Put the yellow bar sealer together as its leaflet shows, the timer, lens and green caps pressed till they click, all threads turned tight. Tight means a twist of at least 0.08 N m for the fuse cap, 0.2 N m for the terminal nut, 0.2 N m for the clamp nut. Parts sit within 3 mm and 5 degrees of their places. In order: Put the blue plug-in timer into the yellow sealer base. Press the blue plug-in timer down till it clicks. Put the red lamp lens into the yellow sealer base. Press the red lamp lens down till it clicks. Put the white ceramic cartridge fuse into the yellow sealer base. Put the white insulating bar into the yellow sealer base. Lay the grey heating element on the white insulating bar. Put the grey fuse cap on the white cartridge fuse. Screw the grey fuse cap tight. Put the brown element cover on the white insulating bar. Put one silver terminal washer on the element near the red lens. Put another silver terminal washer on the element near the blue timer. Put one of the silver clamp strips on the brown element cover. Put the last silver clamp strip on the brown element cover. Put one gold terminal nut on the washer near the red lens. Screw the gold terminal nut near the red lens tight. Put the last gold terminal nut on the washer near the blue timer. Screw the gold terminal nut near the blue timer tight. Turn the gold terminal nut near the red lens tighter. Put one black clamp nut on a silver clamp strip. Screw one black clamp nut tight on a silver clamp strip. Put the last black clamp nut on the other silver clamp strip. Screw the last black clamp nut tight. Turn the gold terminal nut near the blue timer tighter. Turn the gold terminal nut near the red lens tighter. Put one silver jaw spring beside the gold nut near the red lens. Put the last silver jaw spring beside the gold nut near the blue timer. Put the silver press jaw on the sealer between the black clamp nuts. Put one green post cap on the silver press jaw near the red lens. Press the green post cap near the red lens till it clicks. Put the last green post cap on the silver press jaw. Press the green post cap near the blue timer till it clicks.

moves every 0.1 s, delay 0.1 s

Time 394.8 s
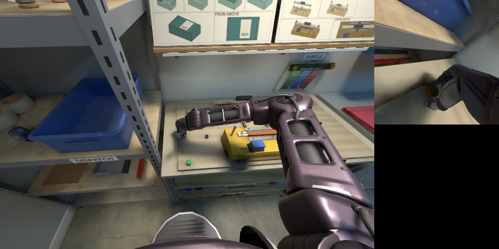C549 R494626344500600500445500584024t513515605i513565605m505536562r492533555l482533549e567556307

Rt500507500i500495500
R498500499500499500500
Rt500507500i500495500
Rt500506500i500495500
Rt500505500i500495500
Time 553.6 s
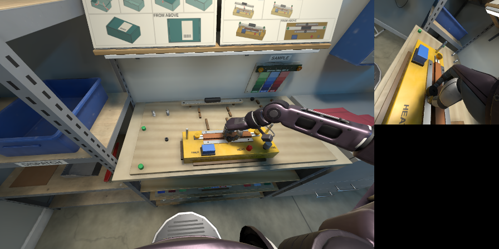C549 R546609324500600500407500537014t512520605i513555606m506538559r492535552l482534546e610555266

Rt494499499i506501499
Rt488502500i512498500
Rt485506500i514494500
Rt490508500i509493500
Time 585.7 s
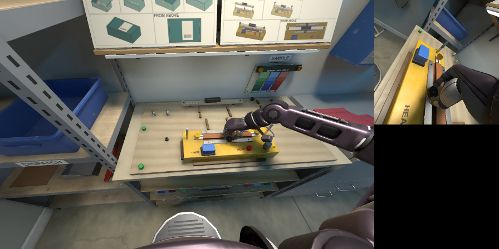C549 R546609324500600500407500537010t507522604i514553606m505537559r492533554l482533548e610555267

Rt507495500i498505500
hold
Rt501498500
Rt499499500i500501500
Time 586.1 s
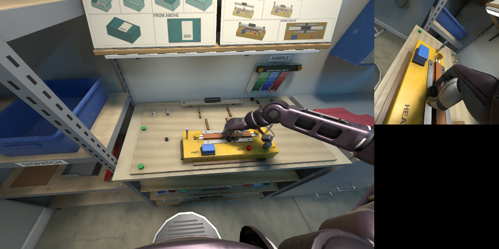C549 R546609324500600501407500537018t514517604i512558606m505537559r492533554l482533548e610555267

Rt500501500
Rt500501500m500500501
Rt499502500i500502499m500500502r500501501l500500501
hold
Rt499505500i500494500m500500502r500501501l500500501
R499500499i500496500m500500502
R499500498499500499500t500499500i500496500
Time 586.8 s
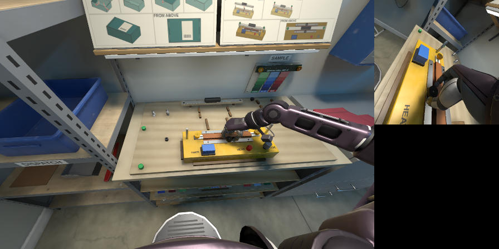C549 R546609324500600501407500537015t512520604i512557605m505537561r492534555l482533549e610555267

Rt500501500i500497500
Rt501513497i502486496m500500499r500500499
Rt503525492i505476490m500500497r500500497l500500498
Rt502519494i503481493
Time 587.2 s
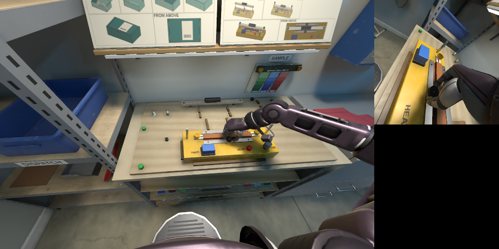C549 R546609323501600500407501537012t512521604i513554605m505537561r492534554l482533549e610555267

Rt502515496i502486495m500500497l501500498
Rt504518495i503483494m500500497r500500498l501500498
Rt504521493i503480492r500500498
Rt504524492i504477491m500500497r500500498l500500498
Rt505528489i505474488r500500498l500500498
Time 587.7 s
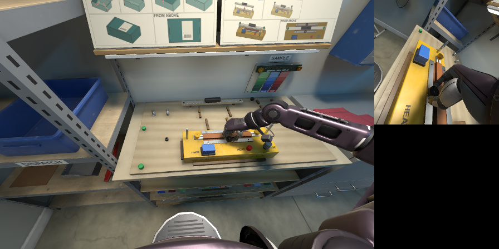C549 R546609323501600500407501537011t511522604i513554605m505537557r492534551l483533546e610555267

Rt506531487i506471485m500500497r500500498
Rt505527490i504474488r500500498l500500498
Rt504518494i502482493m500500498r500501498
Rt505520493i503480492m500501498l500501499
Rt505524492i504478491l500501499
Rt506527490i505475489r499501499
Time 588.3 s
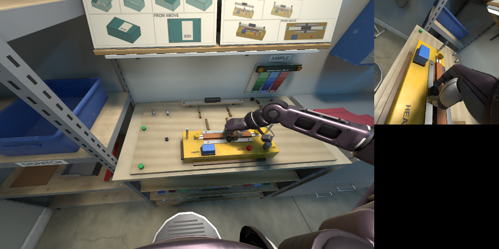C549 R546609323501600500407501537011t511522604i513553605m505538553r492535547l482534543e610555267

Rt506530488i505472487l500501499
Rt506531487i505471485r499501499
hold
R499500499500501500500r500501500
R499500499500505500500
R499499499500510500500
R499499499500513500500
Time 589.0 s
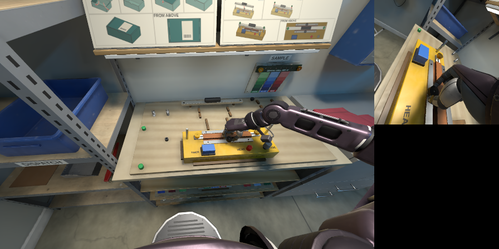C549 R546609323500600500409501543011t510523604i514553605m505538553r491536547l482535543e610555266

R500499500501513500500t509530487
R500499500501513500500
R500500500500513500500
R500500500500513500500
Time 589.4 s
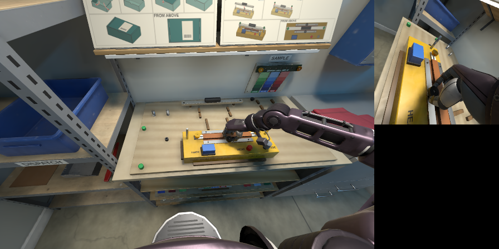C549 R546609323500600500418500558010t509523604i515553605m505538553r491536547l482535543e611555264

R500499500500513500500t511531487i504471486
R500499500500513500500
R500500500500513499500
R501500501500514499500
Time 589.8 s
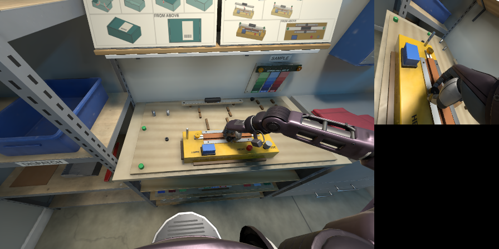C549 R546609323500600500429500571009t515524604i514553605m505538553r491536547l482535543e612555263

R501500502500514500500
R502500502500514500500
R502500502501512500500
R502500501501510499500t505529487i505472486
